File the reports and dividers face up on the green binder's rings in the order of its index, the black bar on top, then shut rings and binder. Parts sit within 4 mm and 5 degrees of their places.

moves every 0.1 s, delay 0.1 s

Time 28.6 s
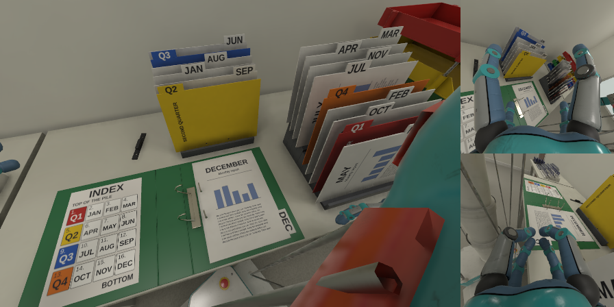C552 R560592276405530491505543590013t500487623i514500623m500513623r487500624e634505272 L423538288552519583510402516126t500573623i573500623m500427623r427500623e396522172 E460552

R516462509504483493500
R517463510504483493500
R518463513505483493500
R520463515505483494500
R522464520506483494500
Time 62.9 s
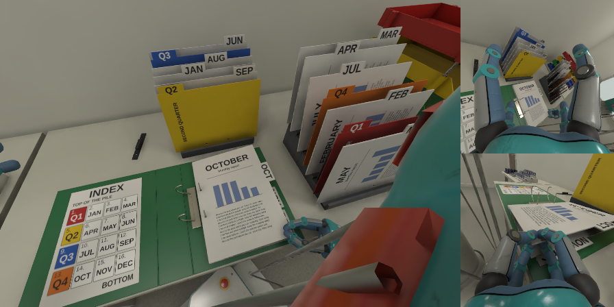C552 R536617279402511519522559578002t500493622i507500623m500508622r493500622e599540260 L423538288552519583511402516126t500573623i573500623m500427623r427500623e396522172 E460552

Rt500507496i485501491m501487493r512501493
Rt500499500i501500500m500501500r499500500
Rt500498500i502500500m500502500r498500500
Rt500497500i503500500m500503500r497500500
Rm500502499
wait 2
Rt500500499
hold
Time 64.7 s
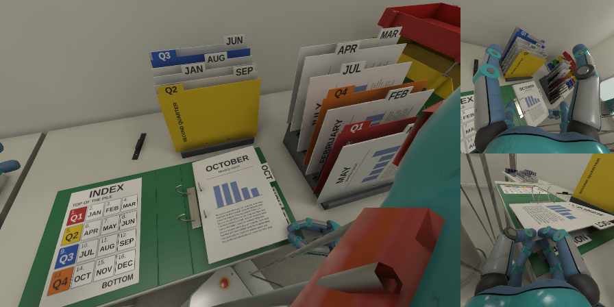C552 R539617278402511519522559578010t500489621i510500623m500512623r489500621e600539259 L423538288552519583510402516126t500573623i573500623m500427623r427500623e396522172 E460552

R521487492501495497500t500498501i505500500m500503500r498500500
R519480494501491496500t500497501m500504501r497500501
R516472497502488494500t500496502i504500501m500504501r496500502
R514466500503486493500t500497501e544463513
R512462502502484492500t500498501i502500500e540459520
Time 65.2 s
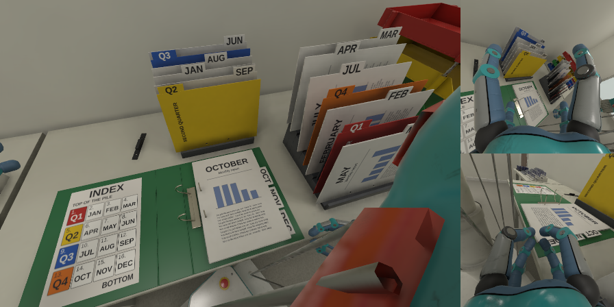C552 R550607273402519504515555582017t500485623i515500623m500515623r485500623e621524262 L423538288552519583510402516126t500573623i573500623m500427623r427500623e396522172 E460552

R512459503502483492500m500501500e535456529
R512458504502483492500i501500500r499500500
R513458505502483493500
R515458507502483493500
R518458510502483493500
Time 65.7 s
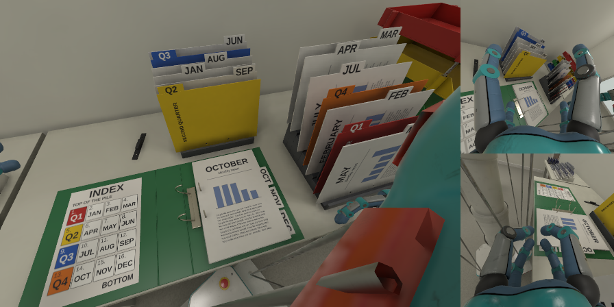C552 R558586275409535476496551586019t500484623i516500623m500516623r484500623e635498281 L423538288552519583510402516126t500573623i573500623m500427623r427500623e396522172 E460552

R520459513503483493500
R523460516504483494500
R526461519505483495500
R528463523506483496500
R530465527507483497500
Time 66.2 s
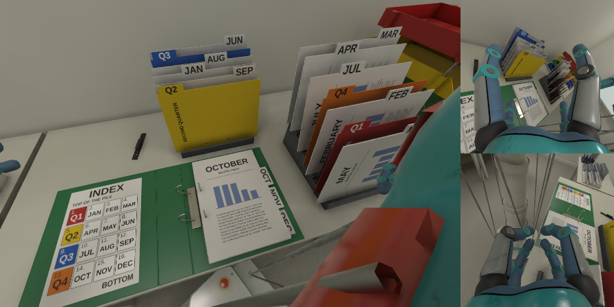C552 R571565282426548452475546585019t500484623i516500623m500516623r484500623e633468302 L423538288552519583510402516126t500573623i573500623m500427623r427500623e396522172 E460552

R531469530508484498500
R532473533509484499500
R532477535510484499500
R533479537511485500500
R533482539512486501500
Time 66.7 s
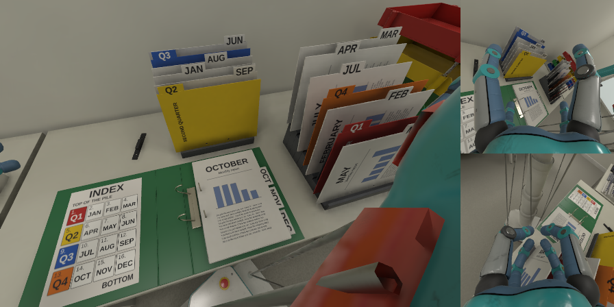C552 R589550300445560442452534581019t500484623i516500623m500516623r484500623e618446316 L423538288552519583510402516126t500573623i573500623m500427623r427500623e396522172 E460552

R533486540513487501500
R533489542514488501500
R533491542515488501500
R532494543515489501500
R530496543515490501500
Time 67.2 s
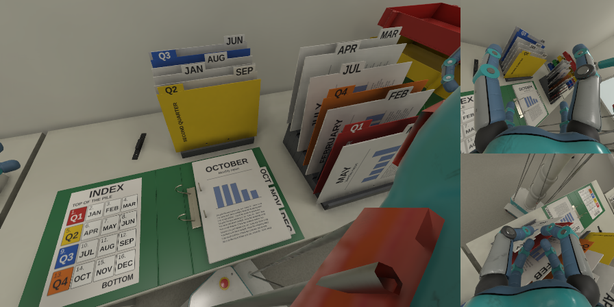C552 R607544323457573447433513573019t500484623i516500623m500516623r484500623e615443318 L423538288552519583510402516126t500573623i573500623m500427623r427500623e396522172 E460552

R529499544516490502500
R528501545516490502500
R526503544516491501500
R523506541515492500500
R517508533513494500500
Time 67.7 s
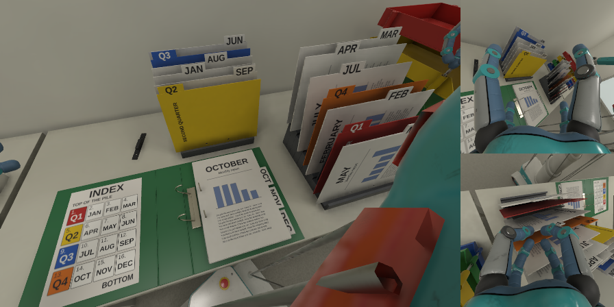C552 R622545347463585463420491560019t500484623i516500623m500516623r484500623e624457313 L423538288552519583511402516126t500573623i573500623m500427623r427500623e396522172 E460552

R511510523509496501500
R506508513506497500500
R502506505
R500503501501500500500
hold
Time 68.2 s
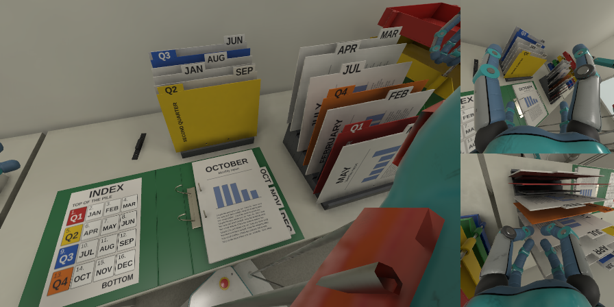C552 R626550357465589471417484553019t500484623i516500623m500516623r484500623e626465312 L423538288552519583510402516126t500573623i573500623m500427623r427500623e396522172 E460552

hold
hold
R498502498
R496507496
R494514493
R492518492
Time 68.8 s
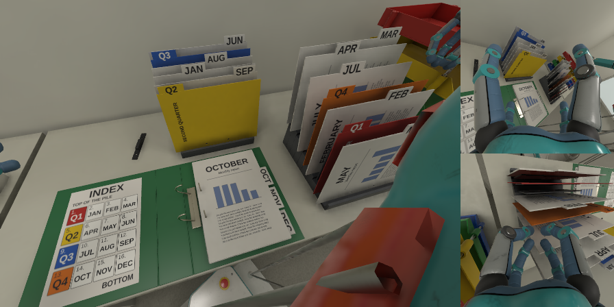C552 R625552356464589471417484554019t500484623i516500623m500516623r484500623e626466312 L423538288552519583510402516126t500573623i573500623m500427623r427500623e396522172 E460552

R492518493
R494516494
R496514495
R498510496
R500506497
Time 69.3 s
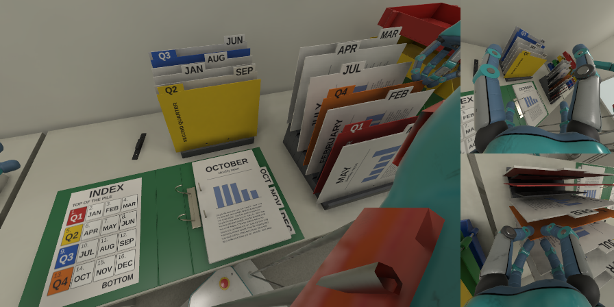C552 R621561352464589471417484554019t500484623i516500623m500516623r484500623e627470311 L423538288552519583510402516126t500573623i573500623m500427623r427500623e396522172 E460552

R501503497
hold
hold
Rt500504500i496500500m500496500r504500500
Rt500505500m500495500r505500500
Rt500505500i495500500r505500500
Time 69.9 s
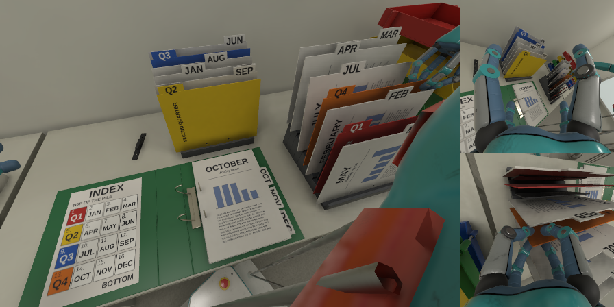C552 R621563352464589471417484554016t500485623i515500623m500515623r485500623e627472311 L423538288552519583510402516126t500573623i573500623m500427623r427500623e396522172 E460552

Rt500505500i495500500m500495500r506500500
Rt500505500i495500500m500495500r506500500
Rt500505500i495500500m500495500r506500500
Rt500501500i495500500m500494500
Rt500500499i494500500m500499499r501500499
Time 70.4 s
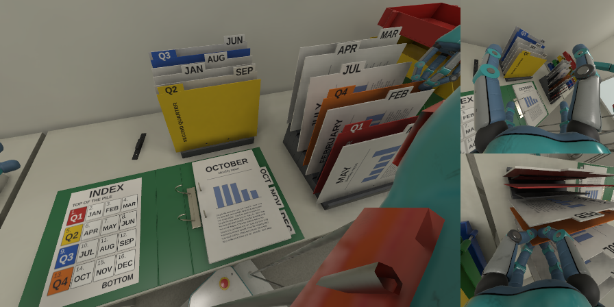C552 R622563352464589471417484554005t500491624i509500624m500510624r491500624e627472311 L423538288552519583510402516126t500573623i573500623m500427623r427500623e396522172 E460552

Rt500508495i490500494m500489493r512500493
Rt500521486i473500479m500473479r529500478
Rt500530476i463500461m500462462r540500461
Rt500530474i462500458m500461459r540500457
Ri463500459m500462460
Rr539500458
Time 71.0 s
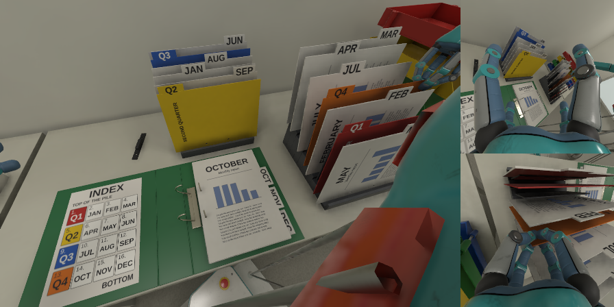C552 R622563352464589471417484554000t500494622i506500623m500507622r494500623e627472311 L423538288552519583510402516126t500573623i573500623m500427623r427500623e396522172 E460552

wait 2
R500496499500501500500
R500493499
R501488500500500502500
R501483500500501504500
R499479499499501506500
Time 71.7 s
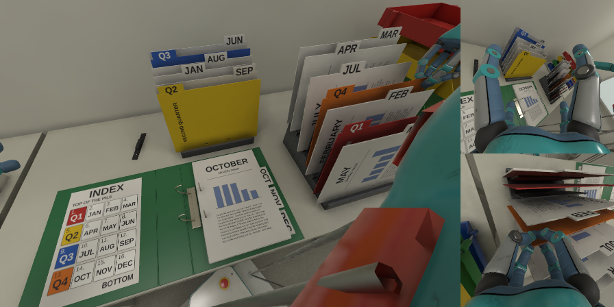C552 R622560352462588472418482554000t500494622i506500623m500507622r494500623e628468311 L423538288552519583510402516126t500573623i573500623m500427623r427500623e396522172 E460552

R494478498499501508500
R488481496499501508500
R480485494499501507500
R472489492499501505500
R465493490t500528476i463500458
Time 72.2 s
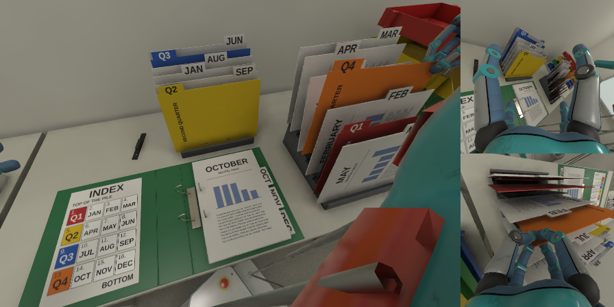C552 R616551350452583471422474556000t500494622i506500623m500507622r494500623e627462311 L423538288552519583511402516126t500573623i573500623m500427623r427500623e396522172 E460552

R460496488
R458497487
R455497487
R452497486
R449497485
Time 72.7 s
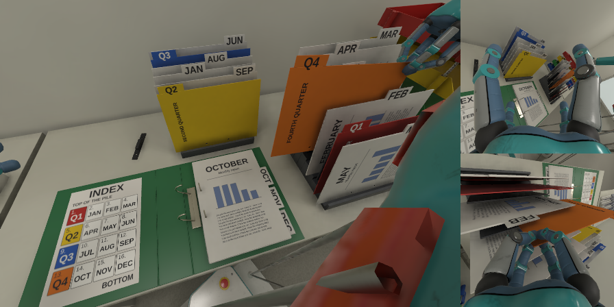C552 R594550344450582471422473557000t500494622i506500622m500507622r494500623e619448316 L423538288552519583510402516126t500573623i573500623m500427623r427500623e396522172 E460552

R449497485
R449497485e491495505
R450497485e490498507
R451497486e487498509
R451496486500501501500
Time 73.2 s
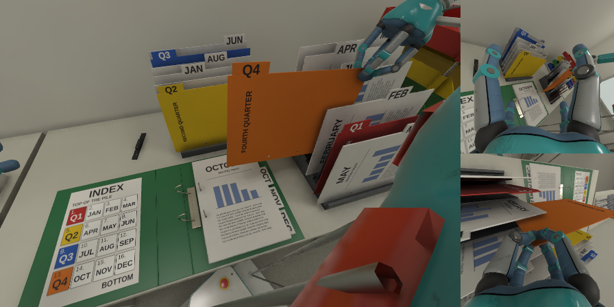C552 R566549336451582471422473557000t500494622i506500622m500507622r494500623e612443320 L423538288552519583510402516126t500573623i573500623m500427623r427500623e396522172 E460552

R456493488499503502500
R462488490498505504500
R471483494496507507500i462500457
R480479496495510509500
R488478497495511510500
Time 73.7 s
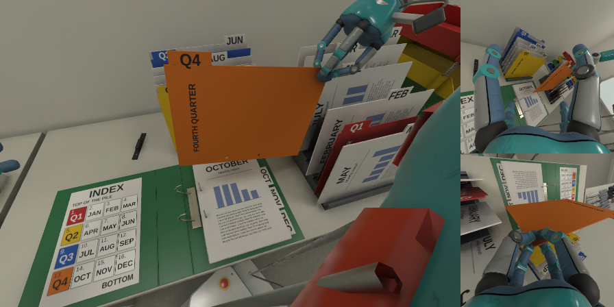C552 R544545330445579473428471563000t500494622i506500622m500507622r494500623e605441324 L423538288552519583510402516126t500573623i573500623m500427623r427500623e396522172 E460552

R492480496495511510500
R492483491493510510500e519507488
R493485487492510511500e505498495
R495488484492511510500e503496496
R496494479492511510500e506503496
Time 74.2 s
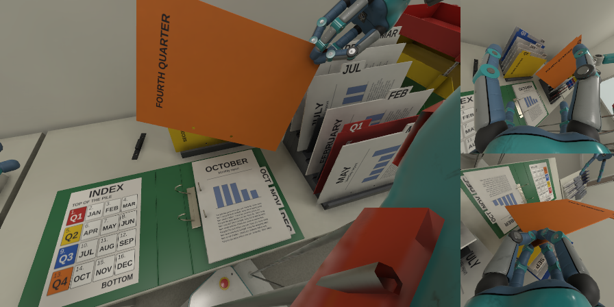C552 R537535327427564478448468579000t500494622i506500622m500507622r494500623e614442318 L423538288552519583510402516126t500573623i573500623m500427623r427500623e396522172 E460552

R497501471490512510500e511513496
R498508466489512509500
R497515463489512508500
R495521461488512507500
R494525463487512506500
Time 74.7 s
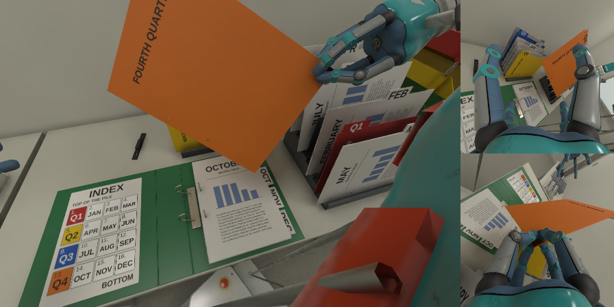C552 R535539310412546487475479595000t500494622i506500622m500507622r494500623e625458313 L423538288552519583510402516126t500573623i573500623m500427623r427500623e396522172 E460552

R493528465487512506500
R492529469487511506500
R492530473487511505500t500528477i462500456
R493530476487512505500
R494530479487512506500
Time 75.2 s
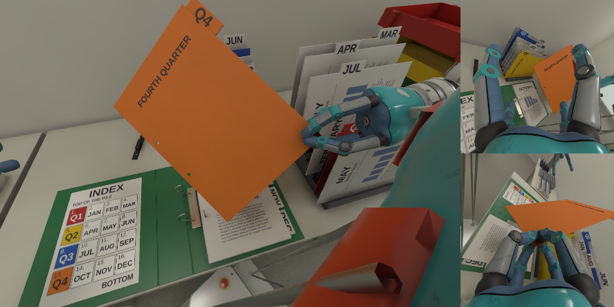C552 R530553294407535496496500600000t500494622i506500622m500507622r494500623e633484300 L423538288552519583510402516126t500573623i573500623m500427623r427500623e396522172 E460552

R495530481487511507500
R497530484487511507500
R500530486487511507500
R502531488487510507500
R504532489487510507500
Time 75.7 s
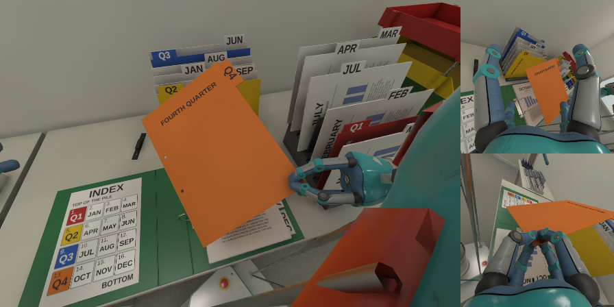C552 R528571284403523510517528595000t500494622i506500622m500507622r494500623e629509285 L423538288552519583510402516126t500573623i573500623m500427623r427500623e396522172 E460552

R507532491487510507500
R510533492487509508500
R512533493487508508500
R513532495488506507500
R511529497491505505500
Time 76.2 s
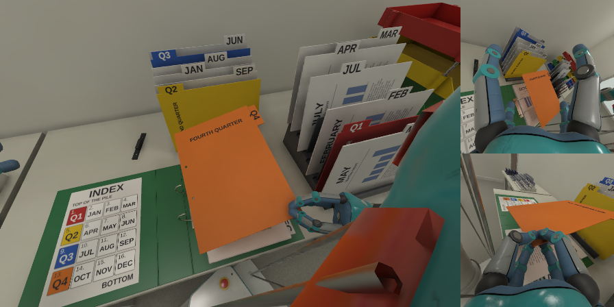C552 R533590280403514522526553581000t500494622i506500622m500507622r494500623e621522279 L423538288552519583511402516126t500573623i573500623m500427623r427500623e396522172 E460552

R508524498494504503500
R504516498i462500455m500462461
R501510499
R500505500
R500502500
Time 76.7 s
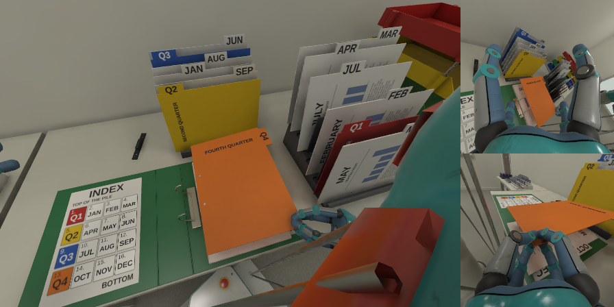C552 R536600280404512525527560575000t500494622i506500622m500507622r494500623e616528277 L423538288552519583511402516126t500573623i573500623m500427623r427500623e396522172 E460552

R500499500500500501500
hold
hold
R500500500
R500501500
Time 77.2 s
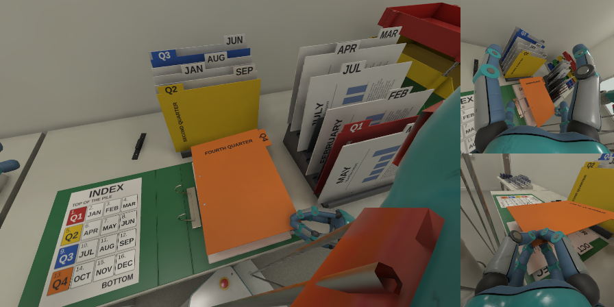C552 R536600280404512524526561575000t500494622i506500622m500507622r494500623e615528277 L423538288552519583510402516126t500573623i573500623m500427623r427500623e396522172 E460552

R500501500500499501500
R500502499
R499502499500499501500
R499503499499498501500
R500503500
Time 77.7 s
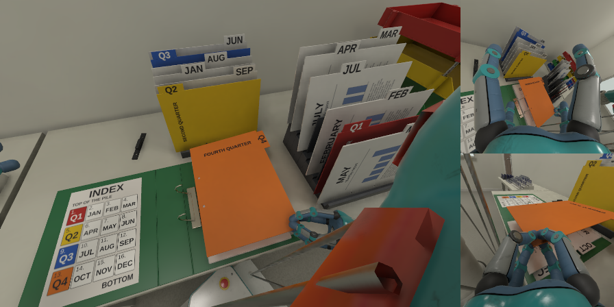C552 R536602279403511523525561575000t500494622i506500622m500507622r494500623e613529277 L423538288552519583510402516126t500573623i573500623m500427623r427500623e396522172 E460552

R500503500t500527477i462500454r538499459
R500502500
hold
hold
R500500499
R500501499
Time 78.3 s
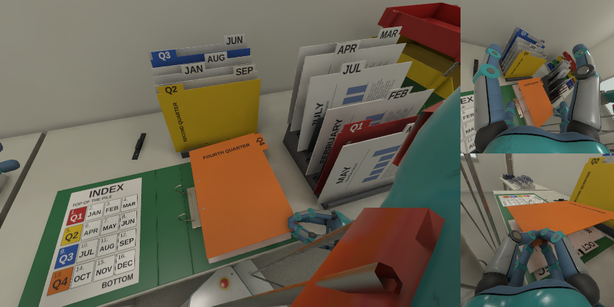C552 R535604279403511522524562575000t500494622i506500622m500507622r494500623e612531277 L423538288552519583510402516126t500573623i573500623m500427623r427500623e396522172 E460552

R500501499
R500502500501499500500
R499503500
R499504500
R500506499
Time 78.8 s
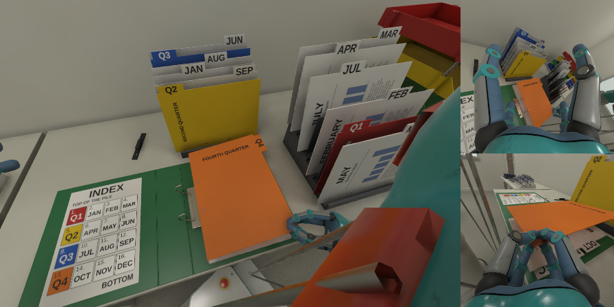C552 R535605279403511521523561575000t500494622i506500622m500507622r494500623e610532277 L423538288552519583510402516126t500573623i573500623m500427623r427500623e396522172 E460552

R500507499
R500510500
R500513500
R500514500i462499453r538499459
R500514500
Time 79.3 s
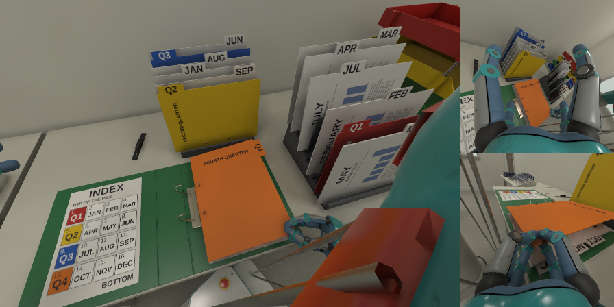C552 R535612279403511521523562575000t500494622i506500622m500507622r494500623e605535276 L423538288552519583510402516126t500573623i573500623m500427623r427500623e396522172 E460552

R500512500
R500510499
R500505500
hold
hold
